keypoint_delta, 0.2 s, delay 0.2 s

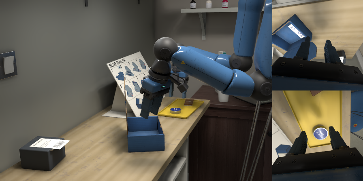R 194 457 1686, -2 100 -4, 87 0 -49, 60. L 33 354 1099, -23 95 20, -65 0 -76, 40. Base. Camera 541, -1 25 97, 100 3 0

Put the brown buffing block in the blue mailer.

R562517594496501484510501518 B500500500
